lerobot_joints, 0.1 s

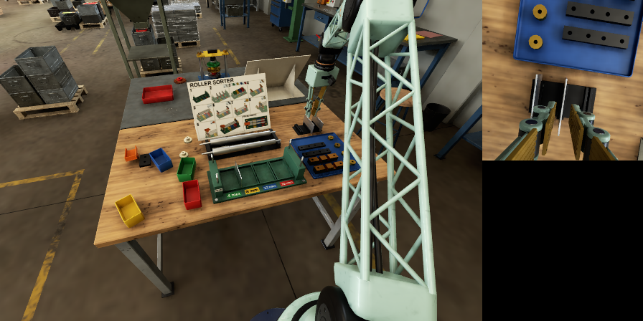R joints 26 56 65 0 59 -26, 921 -435 116, 0 0 -100, 0 100 0, 24. Torso joints 166. Base. Head -15 45. Camera 59 189 738, 68 -18 -71, -26 -97 0
{"j1.pos": 26.1, "j2.pos": 56.3, "j3.pos": 64.5, "j4.pos": 0.2, "j5.pos": 59.2, "j6.pos": -26.4, "grip.pos": 14, "t1.pos": 166.3, "forward.pos": 0.0, "left.pos": 0.0, "turn_left.pos": 0.0, "pan.pos": -14.9, "tilt.pos": 45.0}

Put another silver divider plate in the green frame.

{"j1.pos": 26.1, "j2.pos": 56.7, "j3.pos": 64.7, "j4.pos": 0.1, "j5.pos": 58.6, "j6.pos": -26.4, "grip.pos": 14, "t1.pos": 166.3, "forward.pos": 0.0, "left.pos": 0.0, "turn_left.pos": 0.0, "pan.pos": -15.0, "tilt.pos": 45.0}
